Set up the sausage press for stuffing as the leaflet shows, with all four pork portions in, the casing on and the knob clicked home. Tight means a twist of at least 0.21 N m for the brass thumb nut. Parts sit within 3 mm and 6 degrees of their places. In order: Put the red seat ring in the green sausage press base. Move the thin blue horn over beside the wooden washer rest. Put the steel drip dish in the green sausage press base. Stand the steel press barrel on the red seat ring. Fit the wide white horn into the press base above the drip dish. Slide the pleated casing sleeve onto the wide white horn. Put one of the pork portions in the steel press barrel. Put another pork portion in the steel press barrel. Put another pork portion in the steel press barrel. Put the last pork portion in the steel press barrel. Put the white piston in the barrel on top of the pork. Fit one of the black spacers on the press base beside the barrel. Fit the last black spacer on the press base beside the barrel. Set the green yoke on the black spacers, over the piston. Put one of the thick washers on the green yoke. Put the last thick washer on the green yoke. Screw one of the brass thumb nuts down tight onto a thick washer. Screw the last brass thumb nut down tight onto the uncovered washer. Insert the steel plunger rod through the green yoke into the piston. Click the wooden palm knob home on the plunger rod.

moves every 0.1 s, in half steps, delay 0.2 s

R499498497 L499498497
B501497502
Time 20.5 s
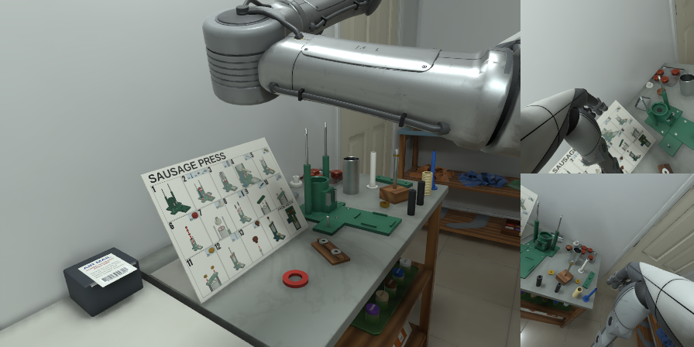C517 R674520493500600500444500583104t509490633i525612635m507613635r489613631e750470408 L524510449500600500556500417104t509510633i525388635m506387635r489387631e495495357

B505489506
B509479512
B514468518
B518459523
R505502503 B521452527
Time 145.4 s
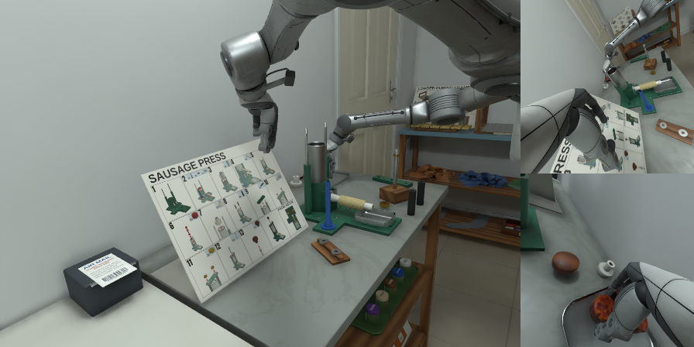C517 R555607570500600500400500507034t512513634i516580636m507547581r489544572e651539522 L502545436500600500478500402020t516475622i517424623m507453580r489457571e527471334

Rt500501500i500498500
Rt500506499i500493498m500500499r500500499
Rt500512499i501488497m500500496r500500497
Rt501515498i502485496
Rt501515498m500500496r500500497
R504488498t501517498i502485497m500500497r500500497
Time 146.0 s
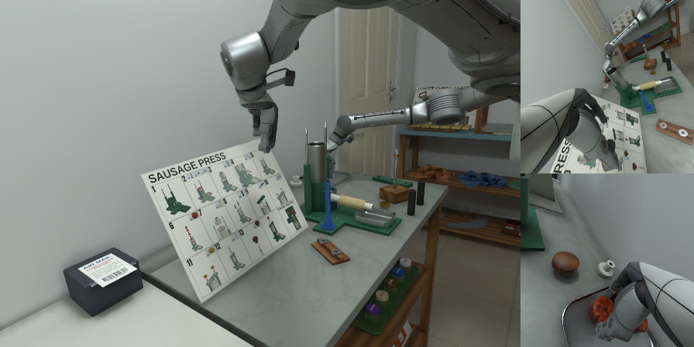C517 R555607570500600500400500507030t513515634i516575635m507547579r489544571e651539522 L502545436500600500478500402020t516475622i517424623m507453580r489457571e527471334

R504474498t501516498m500500497r500500497
R503458495t501516498m500500497r500500497e510482514
R502446489t501515498m500500497r500500497e515478520
R500438478t501515498m500500497r500501497
R498430464t501516498m500500497r500501497
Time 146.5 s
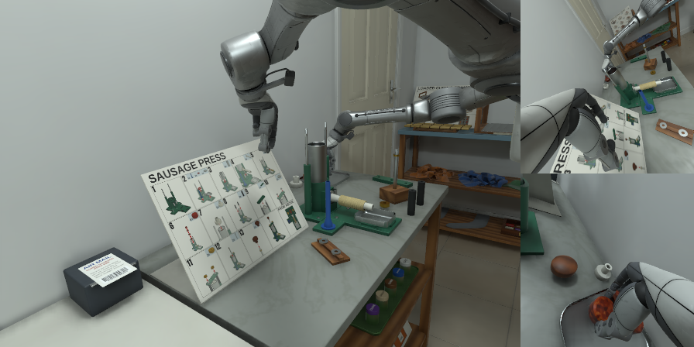C517 R555603570500600501400500507028t513517634i517574636m507547574r489544566e654538524 L502545436500600500478500402020t516475622i517424623m507453580r489457571e527471334

R494422452t501516498m500500497r500501497
R490416443497498501500t501516498m500501497r500501498
R488414439t501515498
R488412439t501515498m500501499r500502499
R487412438t501515498
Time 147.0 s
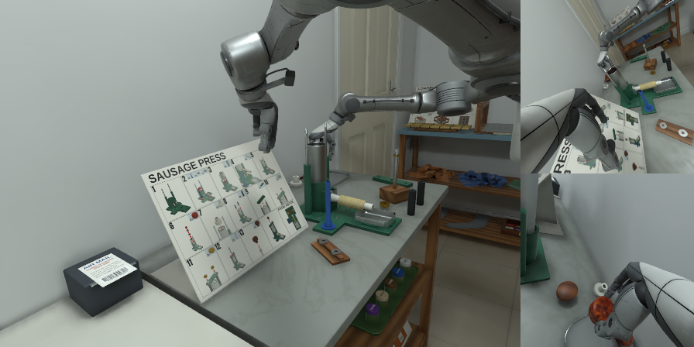C517 R553584560500600501400500507028t513517634i517574636m507547569r489545561e661534530 L502545436500600500478500402020t516475622i517424623m507453580r489457571e527471334

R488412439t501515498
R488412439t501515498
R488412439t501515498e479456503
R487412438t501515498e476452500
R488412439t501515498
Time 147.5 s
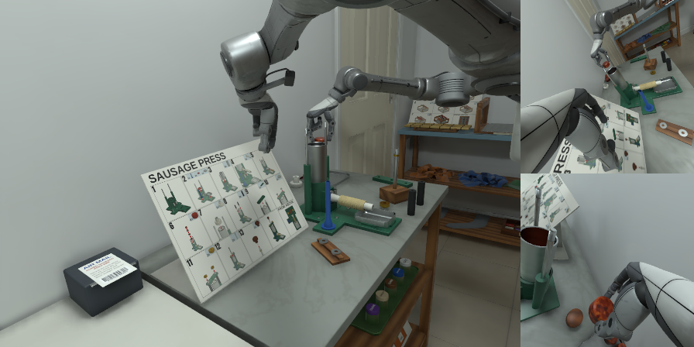C517 R549561544500600500400500506028t513517634i517574636m507548568r489547560e661526533 L502545436500600500478500402020t516475622i517424623m507453580r489457571e527471334

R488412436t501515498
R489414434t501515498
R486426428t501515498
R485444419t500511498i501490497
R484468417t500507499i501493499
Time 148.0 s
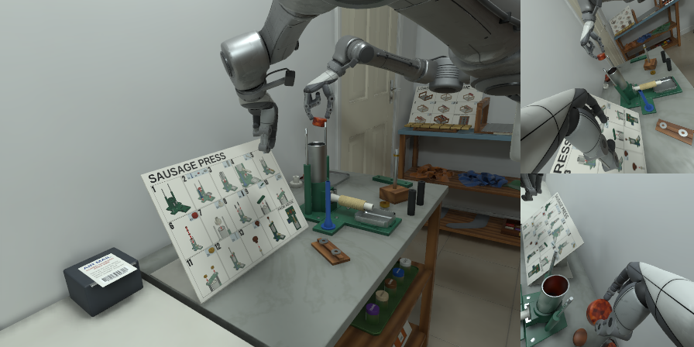C517 R545537527500600500400500506015t514525633i518565634m507548568r489547560e655514532 L502545436500600500478500402020t516475622i517424623m507453580r489457571e527471334

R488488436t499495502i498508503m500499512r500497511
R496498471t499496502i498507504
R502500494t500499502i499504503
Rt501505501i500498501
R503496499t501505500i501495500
